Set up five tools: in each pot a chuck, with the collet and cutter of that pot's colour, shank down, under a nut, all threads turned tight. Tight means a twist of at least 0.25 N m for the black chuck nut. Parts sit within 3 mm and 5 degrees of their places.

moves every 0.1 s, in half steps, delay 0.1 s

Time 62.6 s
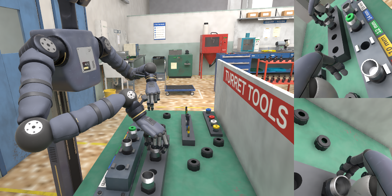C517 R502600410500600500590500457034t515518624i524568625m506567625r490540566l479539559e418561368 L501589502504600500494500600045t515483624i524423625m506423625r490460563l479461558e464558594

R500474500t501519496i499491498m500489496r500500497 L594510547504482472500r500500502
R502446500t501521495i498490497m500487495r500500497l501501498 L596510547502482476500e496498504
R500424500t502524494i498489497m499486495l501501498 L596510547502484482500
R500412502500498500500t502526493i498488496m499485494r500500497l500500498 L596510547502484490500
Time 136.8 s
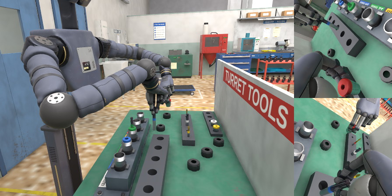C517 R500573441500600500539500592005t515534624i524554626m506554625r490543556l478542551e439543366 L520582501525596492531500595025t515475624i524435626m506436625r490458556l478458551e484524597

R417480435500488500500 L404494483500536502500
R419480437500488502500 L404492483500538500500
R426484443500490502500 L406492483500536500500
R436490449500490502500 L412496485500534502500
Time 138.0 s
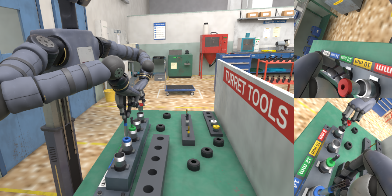C517 R474569421500600500527500596005t515534624i524554626m506554625r490543556l478542551e407531350 L484584495518597481571500570025t515475624i524435626m506436625r490458556l478458551e484527596

R500504504 L498506500
R500508506 L498514500
R500510506 L498522500
R500510502 L498526500
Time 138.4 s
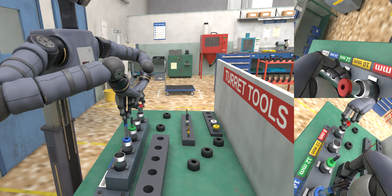C517 R474570421499600500527500596005t515534624i524554626m506554625r490543556l478542551e408531351 L484586495518597482571500570025t515475624i524435626m506436625r490458556l478458551e484528596

R498512500 L498528502
R498512500 L498526502
R498514500 L500518500
R500516500 L500510500
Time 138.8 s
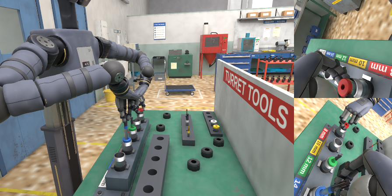C517 R474572421500600500527500596005t515534624i524554626m506554625r490543556l478542551e407532351 L484592495518597482571500570025t515475624i524435626m506436625r490458556l478458551e483531595

R498520498 L500504500
R498524498
R500526496
R500526498
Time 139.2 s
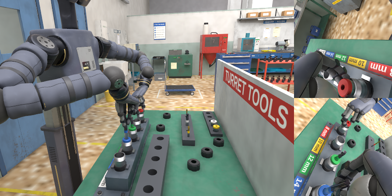C517 R473577421500600500527500596005t515534624i524554626m506554625r490543556l478542551e407533351 L484593495518597481571500570025t515475624i524435625m506436625r490458556l478458551e483531595

R500522500
R500514500
R500506500
hold
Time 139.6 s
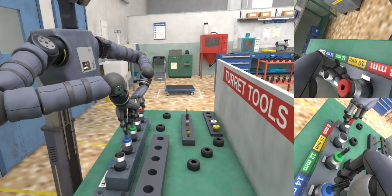C517 R473581421500600500527500596005t515534624i524554626m506554625r490543556l478542551e406535351 L484593495518597481571501570025t515475624i524435625m506436625r490458556l478458551e483531595

hold
Rt501511497i499494498m500495498 Lt502485497i499508498m499508497r500499500
R500498500t500504499i500498499m500498499 Lt501495499i500503499m500503499
R500496500t500499500i500501500m500501500 L500500500t500501500i500499500m500499500r500501500
Rt500498500i500502500m500502500 Lt500502500i500497500m501497500r500501500
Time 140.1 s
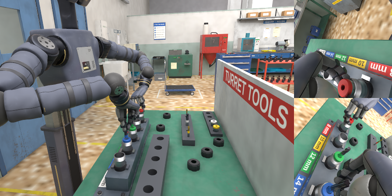C517 R473582421500600500527500596006t515533624i524554626m507554625r490543556l478542551e406535351 L484593495518597481571501570025t516476624i524436625m506436625r490457556l478458551e483531595

R500494500t500497500i500503500m500503500 L500496500t500502500i500496500m500496500
R502494500t500496500i500504500m500504500 L502490500t500503500i500496500m500496500
R518504498t500489500i500516500m500514500r500498504l501498503 L506478500500498500500t500510500i500487500m500487500r500500503l500501503
R538516496500502500500t500482500i500522500m500517500l500499503 L516468498500494500500t500508500r500501504
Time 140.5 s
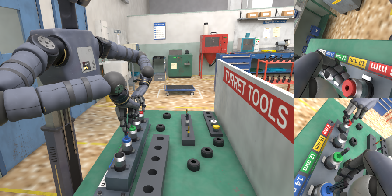C517 R474580421500600500527500596012t515530624i524557626m506558625r490543556l478542551e406535351 L484592495518597481571500570032t515479624i524431625m506432625r490458556l478458551e484531595

R564530493500506500500t500476500i500526500m500526500r500498507l500498505 L540474494500486500500i500492500r500501507l501502506
R582538491500508500500t500484500i499518500r500500504l500499503e556528522 L568488491500476500500t500501500l500501503
R592544489500506498500t500493500r500500504 L590502487500468500500r500501504
R596544489500506498500l500500502 L602508485500464500500r500500502l500500502e520496482
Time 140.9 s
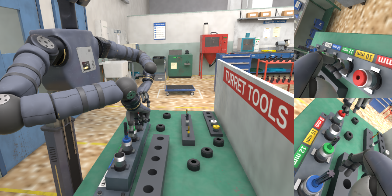C517 R486586420499600500530500595062t515507625i524584626m507583626r490541562l478540556e415540355 L492587494520597484564500577051t515486624i524420625m506421625r490459563l479461556e485529595

R596546491500508500500r500500502 L606510485500462500500r500500502e522500478
R594546489500508500500m500501500r500500502 L606508485500462500500e522506474
R594544489500508498500l501500501 L606510485500464498500l500500502e522508472
R596544489498508498500r500499501l501500501 L606508485500464498500
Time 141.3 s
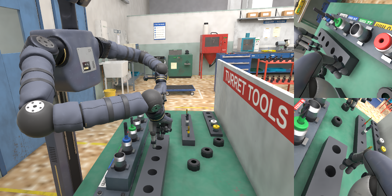C517 R506596417499600501535500594065t515506624i523587626m507587625r490541565l478540558e429547363 L515589491523597490540500592051t515486624i524420625m506420625r490460565l478461558e489530590

R598544489498508498500 L606510485500462498500
R594544489500506498500 L606510485500462500500l501500501
R586540489500506498500 L606510485500462498500
R576536491498506498500l500499501 L606512485500462498500e528504450
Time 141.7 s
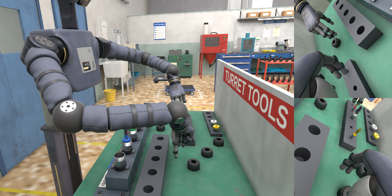C517 R527606415499600501540500592066t515507624i523587626m507587625r490540566l479540559e444550375 L538591488525597497514500599051t515486624i524420625m506420625r490460566l478461559e495532581

R554524494498504498500 L604522485500464498500e528506444
R532514496500504498500 L600532485500464498500
R514506496 L598542485500464498500
R504500498 L596542485500466498500
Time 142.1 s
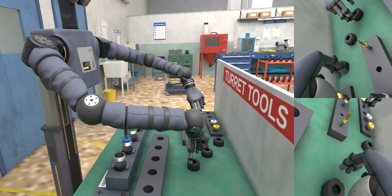C517 R539611414499600500543500590066t515507624i523587626m507587625r490540566l479539560e455549385 L560596485525597504486500599051t515486624i524420625m506420625r490460566l479461560e500534569

L588542487500470498500
L578536489500474498500
L556526492500480498500
L534516494500488498500
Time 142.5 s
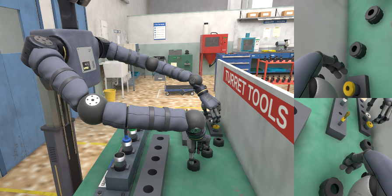C517 R540612413500600500543500590066t515507624i523587626m507587625r490540566l479539560e455549386 L579604482523597509464500593051t515486624i524420625m506420625r490460566l479461560e504538552

L514508498500494498500
hold
hold
R500500500
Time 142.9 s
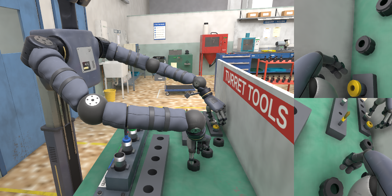C517 R540612414500600500543500590066t515507624i523587626m507587625r490540566l479539560e455549386 L584607481523597510458500591051t515486624i524420625m506420625r490460566l479461560e505539547

L500500500
R500506500t500505500i500497500m500495500 L502506500t500495500i500505500m500505500
R502516500 L504514498
R502526500m500495500 L504524496t500495500i500505500m500505500
